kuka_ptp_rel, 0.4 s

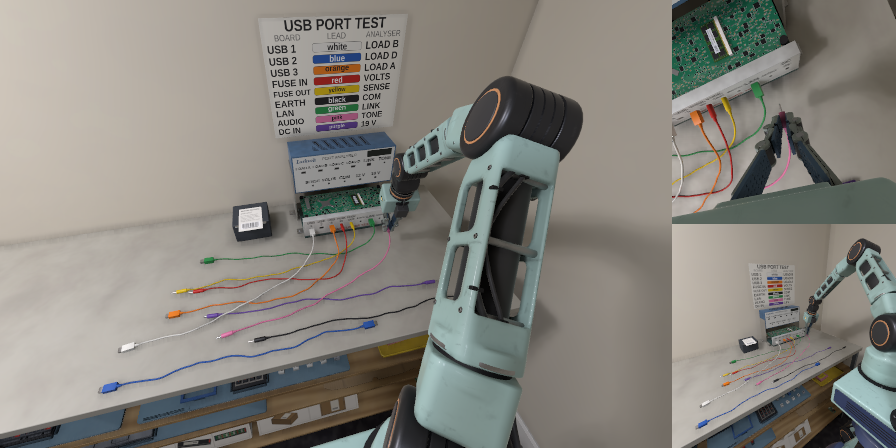R joints 38 45 23 91 -24 30 5, 621 -212 938, 30 -5 -95, -16 -99 0, 9. Torso joints 411. Base. Camera 1 115 1554, 72 -18 -67, -24 -97 0

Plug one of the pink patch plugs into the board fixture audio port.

PTP_REL {A1 0.29, A2 8.92, A3 3.22, A4 -11.37, A5 -1.43, A6 4.36, A7 -9.11}
GRIP(0.4)
